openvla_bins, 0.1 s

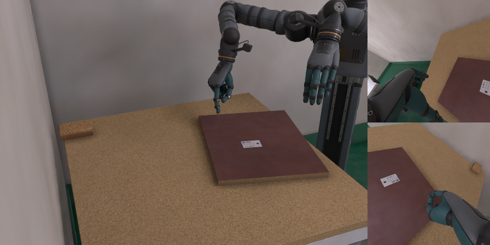R 160 -77 1436, 38 82 43, -78 53 -32, 0, tips 33 78 95, 29 109 121, 6 41 64, -10 38 59, -22 37 55. L 353 -87 1119, 2 88 47, 44 -43 79, 96, tips 15 12 123, 21 -106 124, 4 -106 125, -13 -107 122, -28 -104 102. Camera 696, -2 -88 -47

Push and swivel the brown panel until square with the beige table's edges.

129 127 130 127 128 128 0 128 128 128 128 128 128 128 128 128 128 128 128 128 128 128 128 128 128 128 128 128 255 128 128 128 128 128 128 128 128 128 128 128 128 128 128 128
